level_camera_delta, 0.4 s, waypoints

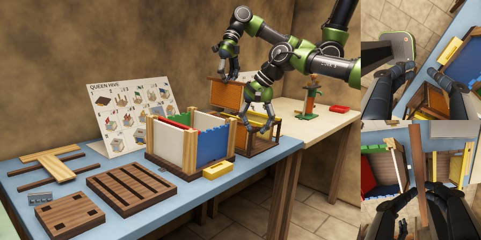R 193 157 1080, 7 100 6, 72 -9 68, 11, tips 0 -13 145, 12 14 146, -12 15 146. L 256 277 842, 4 100 -6, -93 6 36, 24, tips 0 21 145, 12 -20 147, -12 -20 147. Base. Camera 455, 1 29 96, 100 -3 0

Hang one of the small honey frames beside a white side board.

R417496439500501501489t500513494i500488495m500490496 L500500500500500500501t500500500i500499500m500499500 B500500500
